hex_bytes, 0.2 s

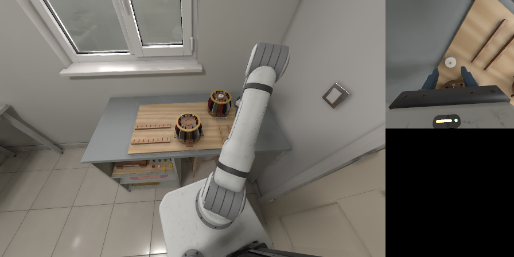R 315 660 651, 0 100 1, -78 0 -63, 55. Base. Head -20 52. Camera 760, 0 78 62, 100 0 0

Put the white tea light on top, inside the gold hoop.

80C8019B08008008007F2800800800800800
